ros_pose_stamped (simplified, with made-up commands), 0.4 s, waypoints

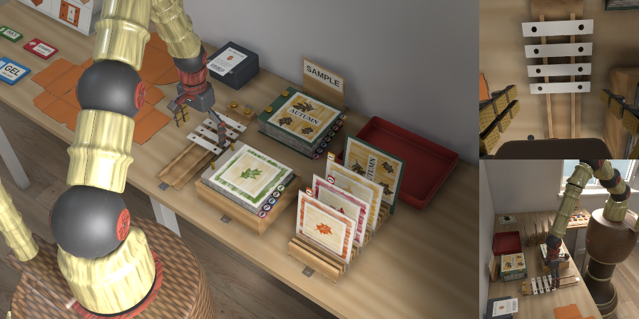R 574 272 838, 0 1 -100, -2 -100 -1, 132. Base. Camera -253 -620 2075, 49 45 -75, 61 -79 -8
pose: {position: {x: 0.5740, y: 0.2718, z: 0.8380}, orientation: {x: -1.000, y: 0.008, z: -0.001, w: 0.004}}
gripper: {position: 0.1320}
base: {forward: 0.0000, left: 0.0000, turn_left: 0.000}

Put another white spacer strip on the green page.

pose: {position: {x: 0.5739, y: 0.2703, z: 0.7980}, orientation: {x: -1.000, y: 0.003, z: -0.004, w: 0.001}}
